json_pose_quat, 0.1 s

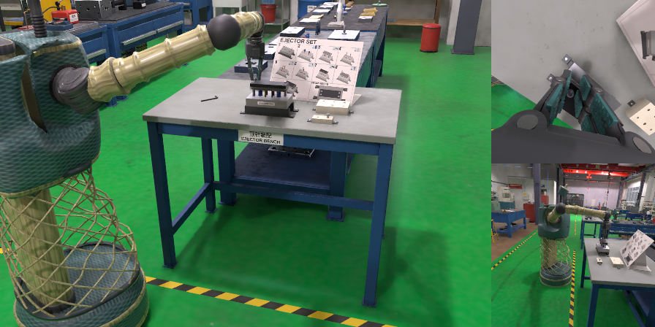R 842 -277 159, 3 5 -100, 79 -61 0, 18. Base. Camera -621 -1765 706, 62 66 -42, 72 -69 -3
{"arm": {"position": [0.842, -0.277, 0.159], "rotation": [0.015, -0.897, -0.441, -0.027], "gripper": 0.018}, "base": [0.000, 0.000, 0.000]}

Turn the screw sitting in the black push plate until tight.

{"arm": {"position": [0.836, -0.274, 0.159], "rotation": [0.021, -0.776, -0.630, -0.022]}}
